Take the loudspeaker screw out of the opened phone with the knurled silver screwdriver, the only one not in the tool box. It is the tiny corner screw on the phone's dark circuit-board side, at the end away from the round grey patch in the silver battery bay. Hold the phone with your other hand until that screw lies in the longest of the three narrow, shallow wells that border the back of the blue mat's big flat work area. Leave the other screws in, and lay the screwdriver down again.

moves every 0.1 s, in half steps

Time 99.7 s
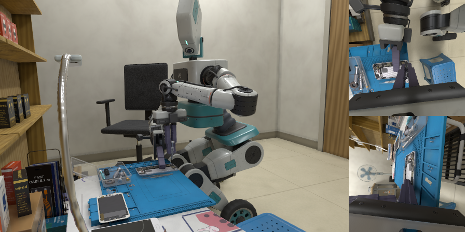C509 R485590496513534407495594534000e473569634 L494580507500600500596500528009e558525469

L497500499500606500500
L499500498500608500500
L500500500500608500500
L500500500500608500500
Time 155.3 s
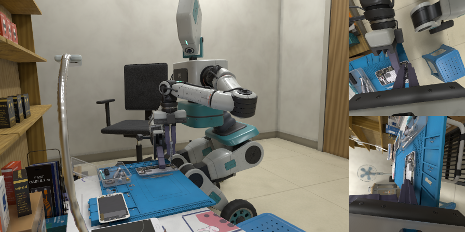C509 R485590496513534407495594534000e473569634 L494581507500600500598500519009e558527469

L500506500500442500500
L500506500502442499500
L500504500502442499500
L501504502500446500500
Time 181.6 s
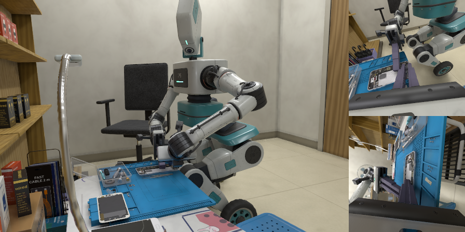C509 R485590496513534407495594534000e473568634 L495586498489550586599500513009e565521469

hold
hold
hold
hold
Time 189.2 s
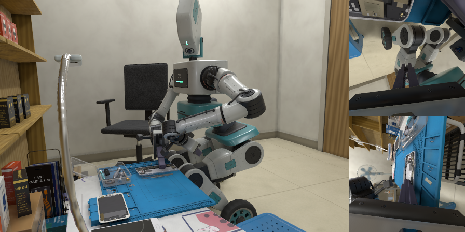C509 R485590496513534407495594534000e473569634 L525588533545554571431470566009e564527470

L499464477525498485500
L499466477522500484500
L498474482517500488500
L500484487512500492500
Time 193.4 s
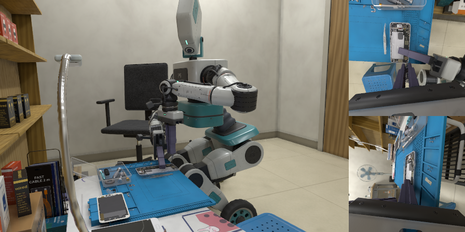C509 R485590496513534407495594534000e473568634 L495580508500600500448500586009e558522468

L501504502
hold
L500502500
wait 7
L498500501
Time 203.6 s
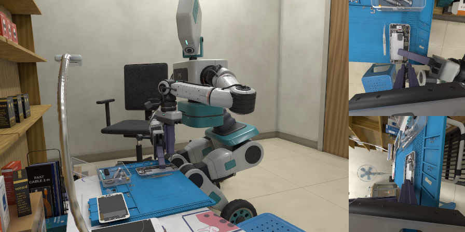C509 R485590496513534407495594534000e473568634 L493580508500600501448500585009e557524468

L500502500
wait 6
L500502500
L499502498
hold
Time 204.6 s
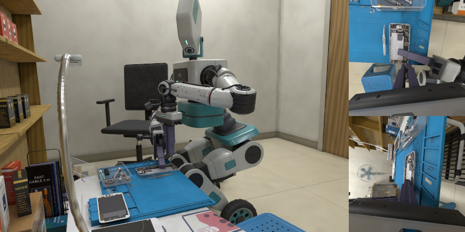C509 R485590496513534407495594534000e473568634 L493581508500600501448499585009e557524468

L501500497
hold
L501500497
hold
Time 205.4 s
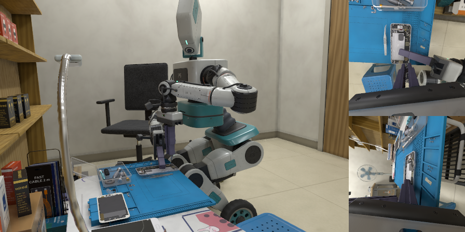C509 R485590496513534407495594534000e473568634 L494581507500600501448500585009e558523468

hold
hold
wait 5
L502498499
L502496499
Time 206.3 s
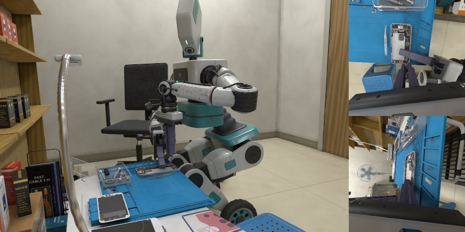C509 R485590496513534407495594534000e473568634 L494580507500600501448500585009e558523468

L500496500
L499496503
L499498504
L498500507
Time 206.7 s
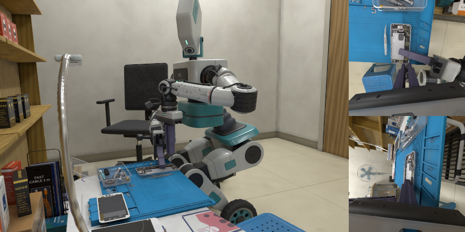C509 R485590496513534407495594534000e473568634 L494580507500600501448500585009e558523468

hold
L499502504
L499502503
L499504503
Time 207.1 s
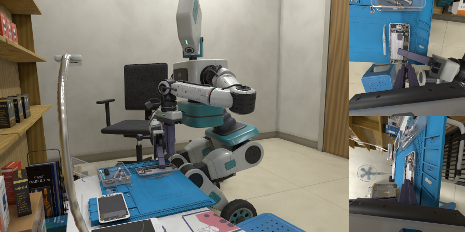C509 R485590496513534407495594534000e473568634 L494580508500600501448500585009e557524468

L500504500
hold
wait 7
L499502498
L501502497
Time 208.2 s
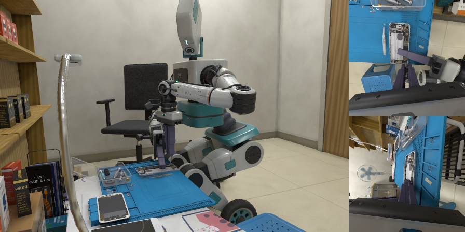C509 R485590496513534407495594534000e473568634 L494581508500600501448500585009e557524468

hold
L501500497
hold
L501500497
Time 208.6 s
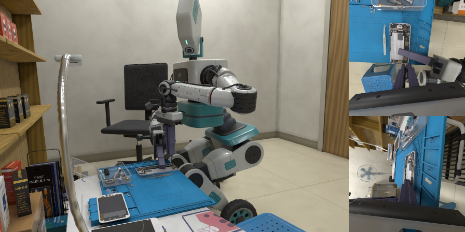C509 R485590496513534407495594534000e473568634 L494581508500600501448499585009e557523468

L501500497
hold
L501500497
hold
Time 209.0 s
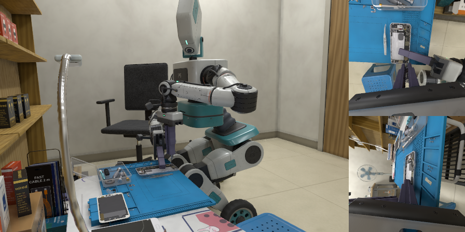C509 R485590496513534407495594534000e473568634 L494581507500600501448500585009e558523468

L499500498
L499500498
hold
hold
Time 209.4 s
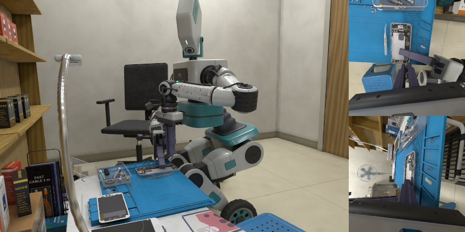C509 R485590496513534407495594534000e473568634 L494581507500600501448499585009e558523468

hold
hold
hold
hold
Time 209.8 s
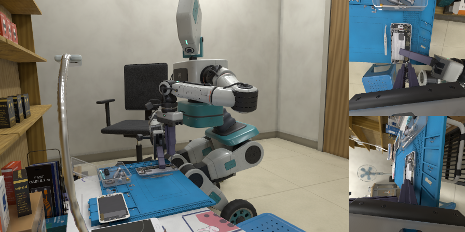C509 R485590496513534407495594534000e473568634 L494581507500600501448500585009e558523468

L501500497
hold
hold
hold
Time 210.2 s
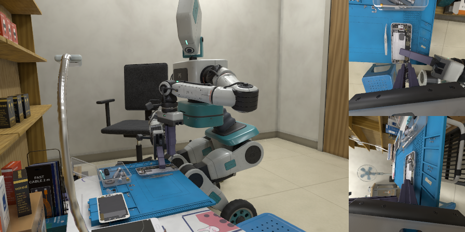C509 R485590496513534407495594534000e473568634 L494581507500600501448499585009e559522468

L501500497
hold
hold
L499500498
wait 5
L502500499
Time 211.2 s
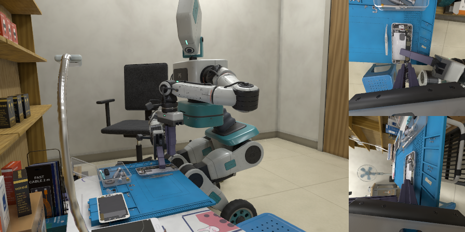C509 R485590496513534407495594534000e473568634 L494581506500600501448500585009e559522468

L501500497
hold
hold
L501500497
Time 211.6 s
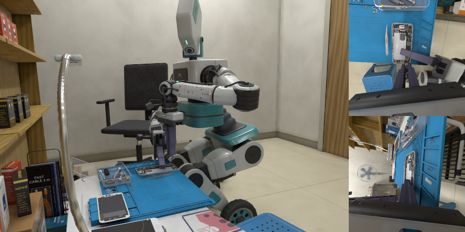C509 R485590496513534407495594534000e473568634 L495581506500600501448499585009e559521468

hold
hold
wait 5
L500498500
L499496498
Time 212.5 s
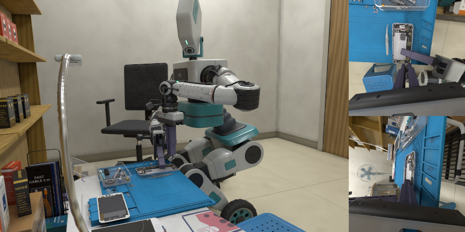C509 R485590496513534407495594534000e473568634 L495580505500600501448499585009e560521468

L499496498
L500496500
L499498504
L500500506
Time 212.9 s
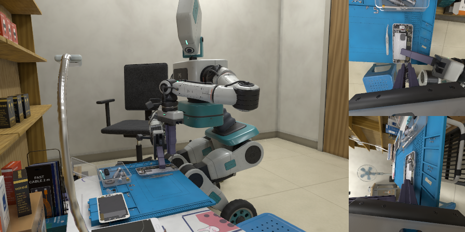C509 R485590496513534407495594534000e473568634 L495580506500600501448500585009e559521468

L500500506
L500500506
L499504504
hold
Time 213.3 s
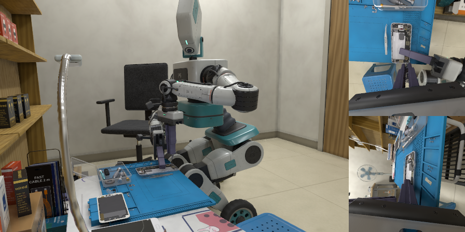C509 R485590496513534407495594534000e473568634 L495580507500600501448500585009e559522468

L500504500
hold
hold
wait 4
L501502497
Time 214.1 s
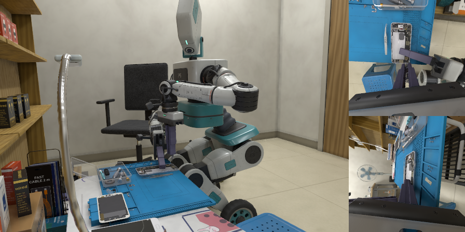C509 R485590496513534407495594534000e473568634 L495581507500600501448500585009e559522468

hold
L501500497
L501500497
L501500497
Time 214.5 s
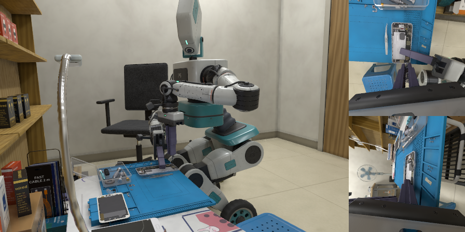C509 R485590496513534407495594534000e473568634 L495581506500600501448499585009e559521468

hold
L501500497
hold
L499500498
L499500498
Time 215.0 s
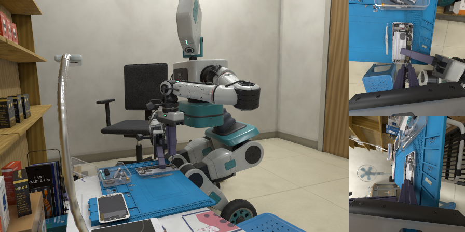C509 R485590496513534407495594534000e473568634 L495581506500600501448500585009e560521468

L501500497
L501500497
hold
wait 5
L498496501
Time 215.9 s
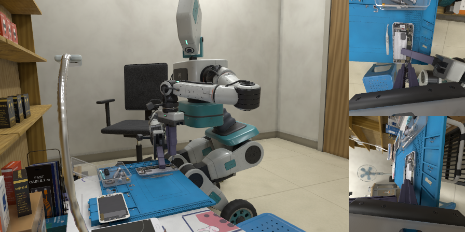C509 R485590496513534407495594534000e473568634 L495581505500600501448500585009e560520468

L498492501
L500488500
L501484502
L498484501
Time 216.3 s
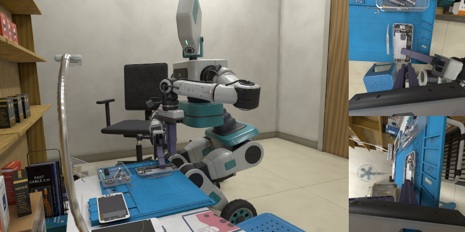C509 R485590496513534407495594534000e473568634 L495578506500600501448499585009e560520468

L498490501
L500496500
hold
hold
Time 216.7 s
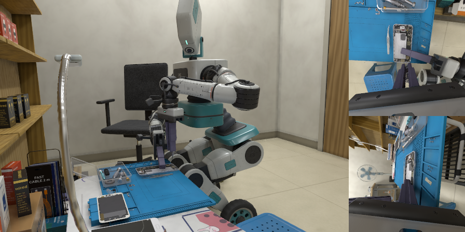C509 R485590496513534407495594534000e473568634 L495577506500600501448500585009e559520468

L502482489
L504466475498500501500
L502468455492498507500
L496478440486494515500
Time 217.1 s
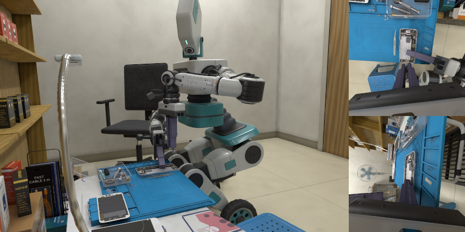C509 R485590496513534407495594534000e473568634 L495571498496600497447501585009e563515468

L494494432482492521500
L489508430479492524500
L488514428477490525500e551430519
L488512428476490527500e546438522
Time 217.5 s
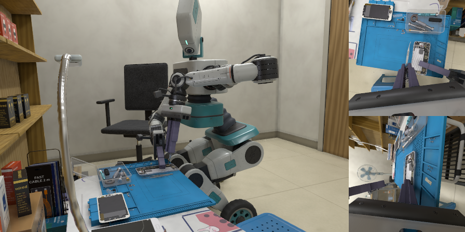C509 R485590496513534407495594534000e473569634 L493573483480596480440504580009e575499470

L488510428476492527500
L488510428476492527500
L488512428476490527500
L489510430475490526500
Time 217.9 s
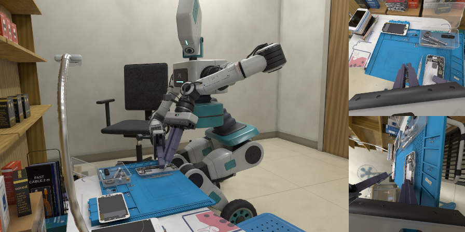C509 R485590496513534407495594534000e473569634 L490575467463584461434506575009e582489474

L491508429477490525500
L491508429477490527500
L491508429476492527500
L491506429475492526500
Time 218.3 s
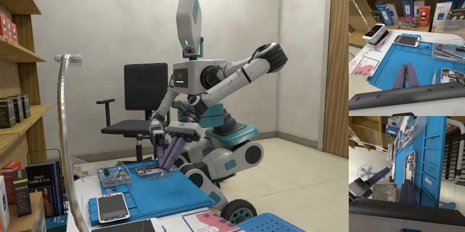C509 R485590496513534407495594534000e473569634 L489577452451567445428505569009e583489475

L491506429475490526500
L489506430476490527500
L491506429476490527500
L491506431475490526500
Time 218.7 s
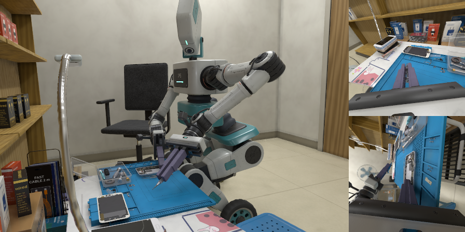C509 R485590496513534407495594534000e473569634 L487579436445546430422502563009e580497472

L494510439476492523500
L496518451481494519500
L497534472489496512500
L499546490
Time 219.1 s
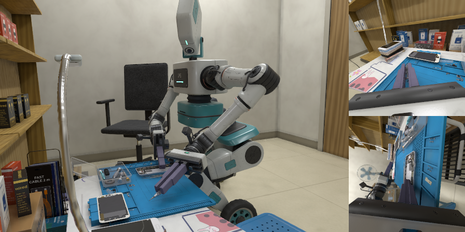C509 R485590496513534407495594534000e473569634 L486584427443531424420500560009e574507470

L499538498
L500524500500500500500
L500516500
L500514500
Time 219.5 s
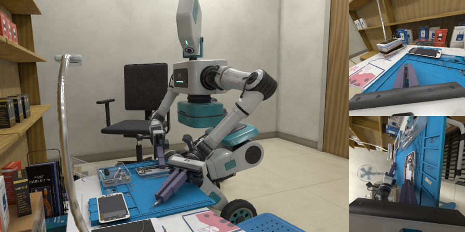C509 R485590496513534407495594534000e473569634 L486590427443530424420500560009e572512469

hold
hold
L500504500502500499513
hold
hold
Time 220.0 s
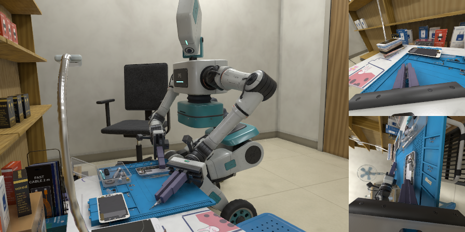C509 R485590496513534407495594534000e473569634 L486590427443530424420499560015e572512469

hold
hold
hold
L500478500
L501456502
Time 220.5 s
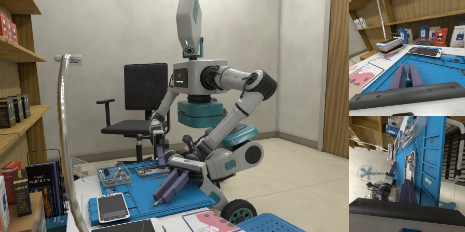C509 R485590496513534407495594534000e473569634 L486589427443530424420499560022e572511469

L503452508505492502500
L503460514511484507500
L505476521515478512500
L507492527518474515500
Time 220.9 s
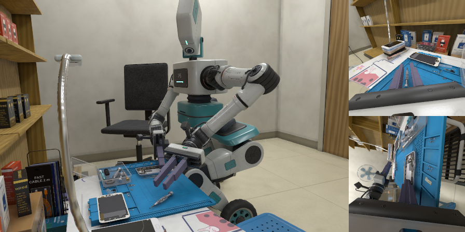C509 R485590496513534407495594534000e473569634 L487580430449533420414491551022e574507470

L505498528520472516500
L506500530520472516497
L506500530520472514497
L506500530520472514497
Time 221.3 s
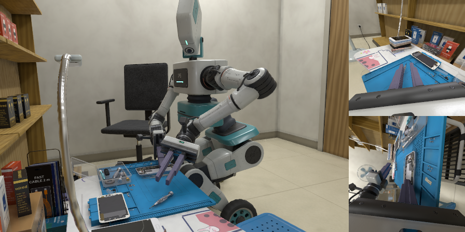C509 R485590496513534407495594534000e473569634 L488580437462541417408474529022e571511469

L506498530520472514497
L507498532520472514500
L507500532520470516500
L507500532520470516500
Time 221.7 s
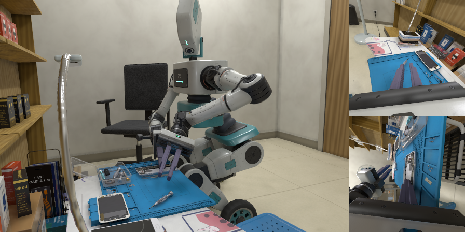C509 R485590496513534407495594534000e473569634 L489579444475550417408461504019e567515468

L505500532522472514500
L505500532520472514500
L505500532520472514500
L505500534520472514500
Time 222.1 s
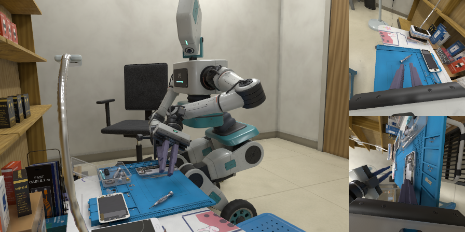C509 R485590496513534407495594534000e473569634 L491579451487561422415452478019e563519468

L505500534520472514500e480502496
L505500534520472516497e482500498
L505500532520472516500
L505502534522472514500
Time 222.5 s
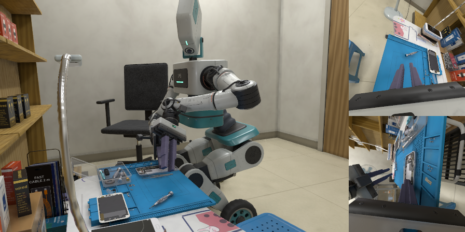C509 R485590496513534407495594534000e473569634 L492579459495571430429448453019e559520468

L503500535522472514500
L503498535520470514500
L502498535520470514500
L502500535520472516500
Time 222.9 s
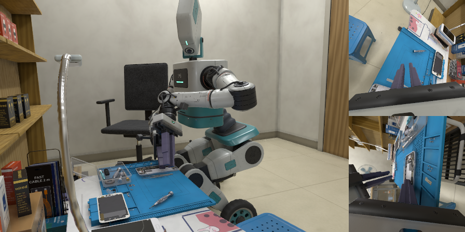C509 R485590496513534407495594534000e473569634 L493579466501581441447450431016e557521468

L502500535522472516500
L502500537522472514500
L502498535520472514500
L502498535520472514497
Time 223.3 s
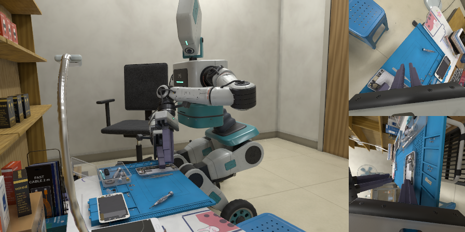C509 R485590496513534407495594534000e473569634 L493578474502589455469458415016e557520467

L502498535520472514500
L500498538522472516500
L500498536522472516500
L500498536520472514500
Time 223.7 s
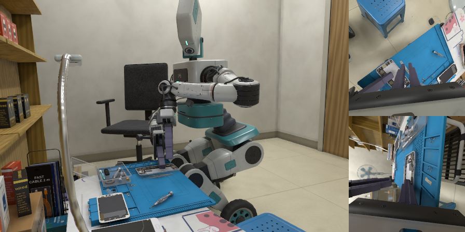C509 R485590496513534407495594534000e473569634 L493578483499595470493470405013e560517467

L500498536520472514500
L500498536522472516500
L498496537522472516500
L498496537520472514500
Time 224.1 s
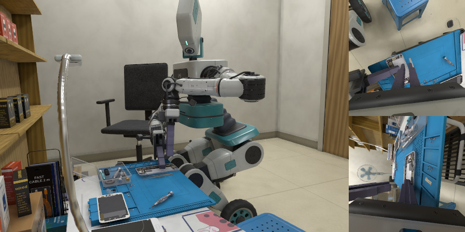C509 R485590496513534407495594534000e473569634 L493577491493598484517485403013e565513468

L498500537520474514500
L500508538517478513496
L500526538511486509500
L500544536506492504500
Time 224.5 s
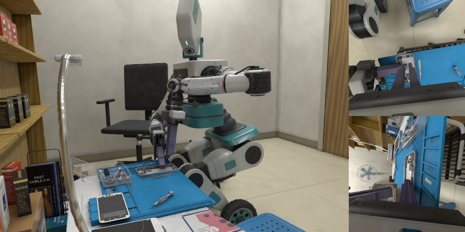C509 R485590496513534407495594534000e473569634 L493579499486599494534499406013e569509468

L500546532
L502538525
L500520513
L499506504
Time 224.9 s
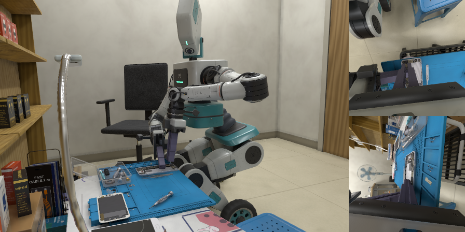C509 R485590496513534407495594534000e473569634 L493587504485599494535500406008e566514468

hold
hold
L499506498
L499510498
L500512500
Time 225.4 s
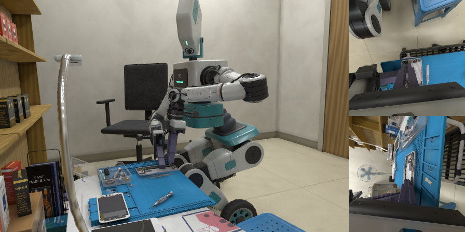C509 R485590496513534407495594534000e473569634 L493588504485599494535500406008e566514468

L502510499
L500506500
hold
L500500500
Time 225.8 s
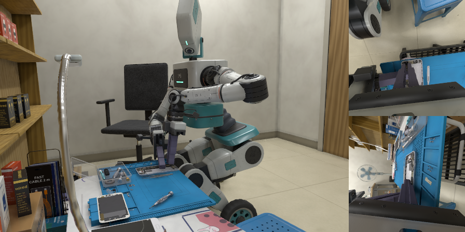C509 R485590496513534407495594534000e473569634 L493590504485599494535500406008e566515468

hold
hold
L500504500
L501506497
L502506499
